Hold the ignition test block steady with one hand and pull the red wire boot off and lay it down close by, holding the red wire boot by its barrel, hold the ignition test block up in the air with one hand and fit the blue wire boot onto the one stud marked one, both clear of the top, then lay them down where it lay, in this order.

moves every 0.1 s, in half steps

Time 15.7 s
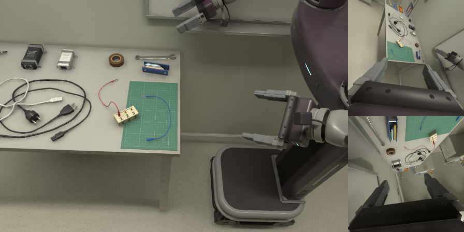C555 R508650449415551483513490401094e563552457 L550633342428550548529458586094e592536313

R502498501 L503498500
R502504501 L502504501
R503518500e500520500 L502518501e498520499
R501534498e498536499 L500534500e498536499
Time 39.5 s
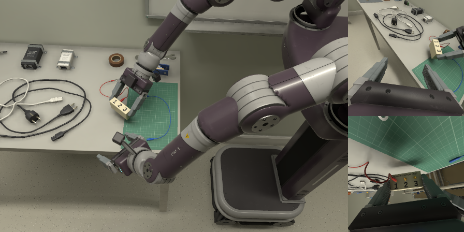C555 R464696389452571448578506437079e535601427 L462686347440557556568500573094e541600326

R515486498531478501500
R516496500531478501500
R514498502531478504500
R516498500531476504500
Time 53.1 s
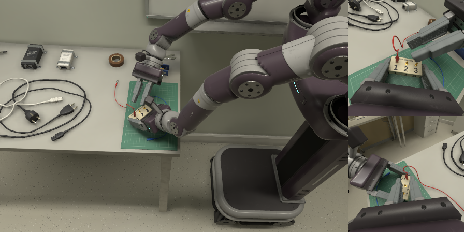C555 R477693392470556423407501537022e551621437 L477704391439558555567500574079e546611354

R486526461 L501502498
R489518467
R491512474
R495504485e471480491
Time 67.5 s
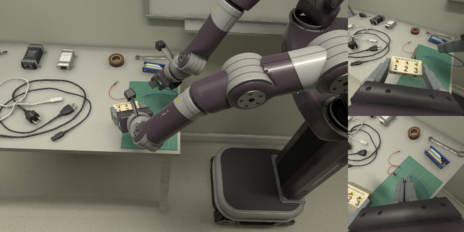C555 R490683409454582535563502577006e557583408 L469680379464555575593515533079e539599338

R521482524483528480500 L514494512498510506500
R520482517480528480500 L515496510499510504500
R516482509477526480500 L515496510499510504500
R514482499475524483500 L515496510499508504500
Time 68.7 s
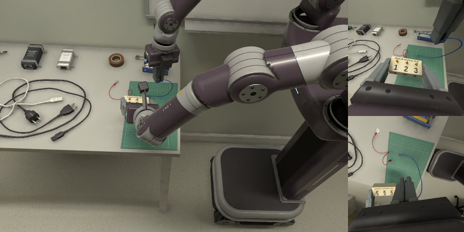C555 R494673403490599495591511539006e551570420 L476679385474555579596525515079e540598341

R478476473463514500500 L513494509498508506500
R474476472463514502500 L513496509499508504500
R470476471463514505500 L512498508499508504500
R467476471463514505500 L510496506499506504500
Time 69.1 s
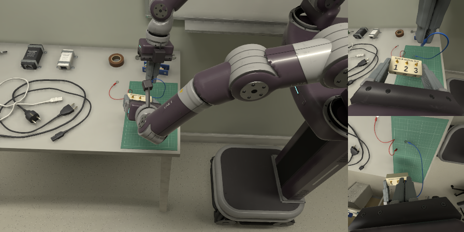C555 R488668396486594469595522524006e550570425 L478679387476555580595529508079e540597341

R464478471463514505500 L509496505500506503500
R464484471463512505500
R464492471465512507500
R470508476476508506500
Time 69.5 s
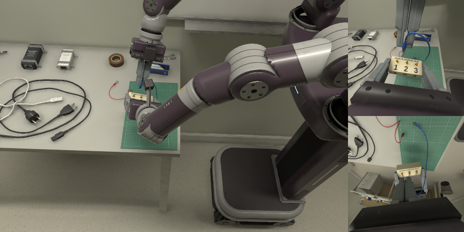C555 R480667390480584449595528509006e547575428 L479679387477555580595530506079e540597341

R479522484486506504500
R489518491
R498506496
hold
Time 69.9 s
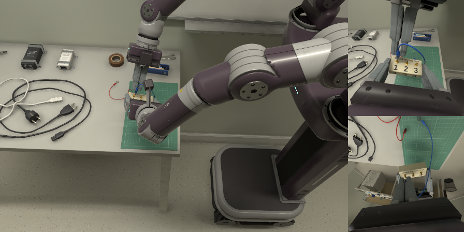C555 R478670388478581446595530507006e545580428 L479679387477555580595530506079e540597341

hold
hold
hold
hold
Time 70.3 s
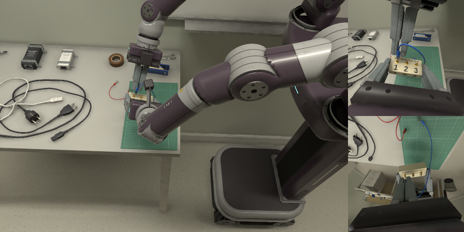C555 R478670388478581446595530507006e545579428 L479679387477555580595530506079e540597341

hold
hold
R499500502
R497504503
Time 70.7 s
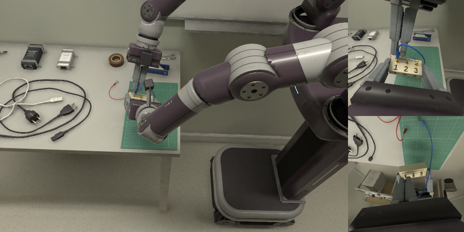C555 R478670388478581446595530507006e545580428 L479679387477555580595530506079e540597341

R496510502
R496512502
R497512500
R497512500
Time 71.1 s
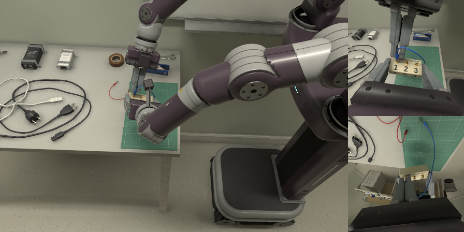C555 R476673389479581446595530507006e544582428 L479679387477555580595530507079e540597341

R497516500
R496518502
R496520502
R496522502 L504490501502502504500
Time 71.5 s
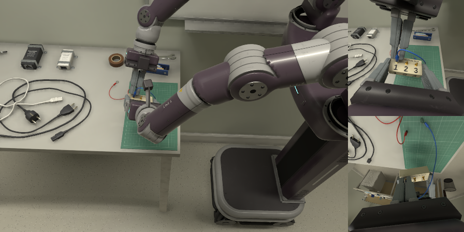C555 R476675388479581445595529507006e543585428 L479680387477556579596529507079e540597342

R496518502
hold
hold
hold
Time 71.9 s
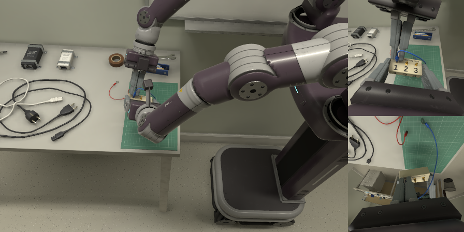C555 R476676389479581445595529507006e543586429 L479680387477557579595529507079e540597342

hold
hold
hold
hold
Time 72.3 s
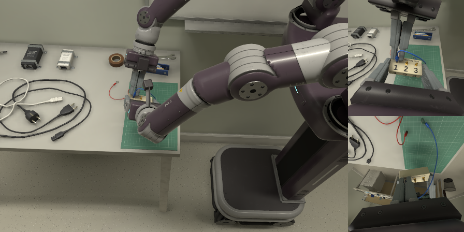C555 R476676389479581445595529507006e543586429 L479680387477557579595529507079e540597342

R500502500
R502496501
R504490501
R507486501
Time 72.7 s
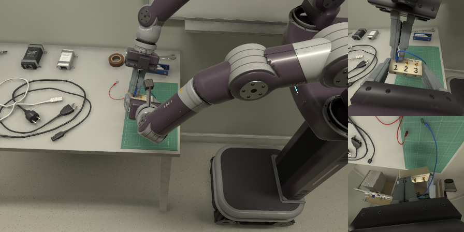C555 R476674389478581446595530507006e543585428 L479679387477555580595530506079e540597342

hold
hold
hold
R502496501500500500510
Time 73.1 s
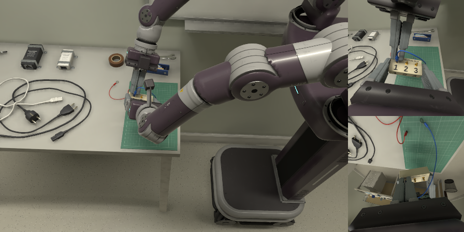C555 R476674389478581446595530507011e544584428 L479679387477555580595531506079e540597341

R505494504500500500528
R511478512
R516458522500500500526
R522434530
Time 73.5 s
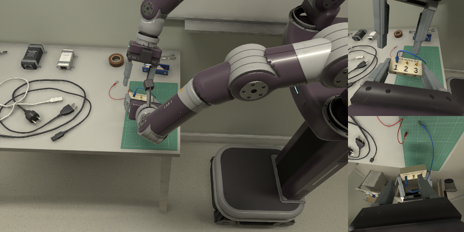C555 R478668392478581446595530506060e545579429 L479679387477555580595530506079e540597341

R526418537 L502498501500498500500
R536412537 L492508503502488494500
R545418537 L482520505503478487500
R542434528 L475528504505472483500
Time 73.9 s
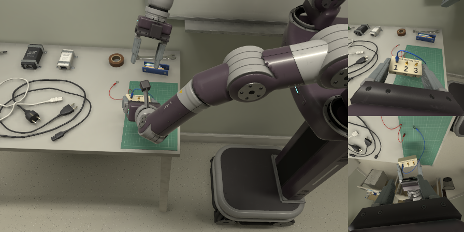C555 R485651399477581446595531506060e554565434 L476682388473555579596524516079e540599342

R531452519 L472532505505470483500
R518474510 L470532503505468486500
L470530503503468484500
L473532503505468483500
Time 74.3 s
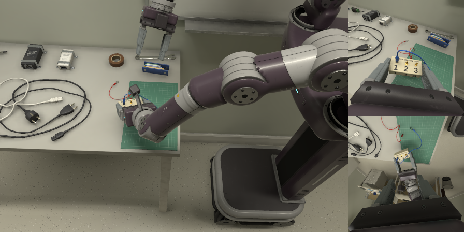C555 R488647401478581446595530506060e558559435 L470689389463557574592511537079e539604344

L475534504505470483500
L479542503503474487500
L482548503504478490500
L490548502502486494500
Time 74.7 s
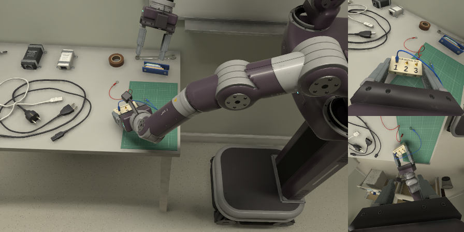C555 R488647401478582446595530506060e558559435 L465699390457559569585501552079e538613347

L496538499501492498500
L500520497
L501506498
L503498500
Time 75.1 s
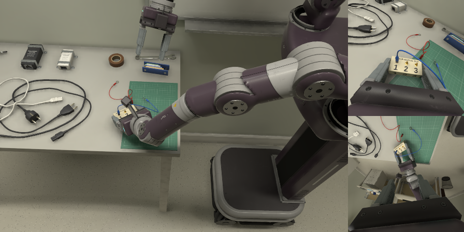C555 R488647401478582446595530506060e558559435 L465703390456559568584501554079e538618347

hold
hold
hold
L501496498
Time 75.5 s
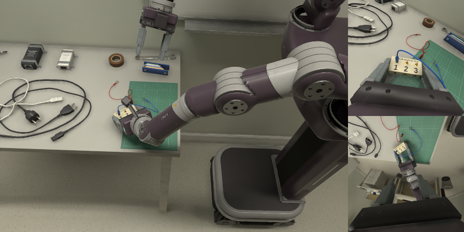C555 R488647401478582446595530506060e558559435 L465703390456559568584501554079e538618347

R504498498
hold
hold
hold
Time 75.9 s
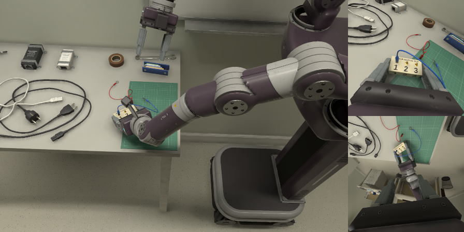C555 R488647401478582446595530506060e558559435 L465703389456559568584501554079e538618347

hold
hold
hold
hold
